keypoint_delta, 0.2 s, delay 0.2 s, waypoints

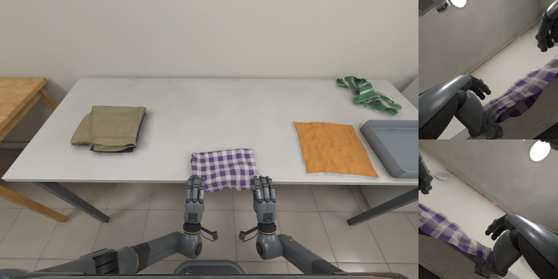R 183 657 299, -6 4 100, 0 -100 4, 61, tips 17 8 124, 27 85 125, 6 85 125, -16 85 121. L -35 668 301, 7 3 100, -2 100 -3, 69, tips 17 -4 124, 27 -89 125, 6 -88 125, -16 -89 121. Base. Head 0 52. Camera 1464, 0 78 62, 100 0 0

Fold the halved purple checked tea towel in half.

R501499499498494500498506500t500503500i500496500m500497500r500497500 L501498499498494500498506499t500497500i500504500m500502500r500503500 B500500500 E499500
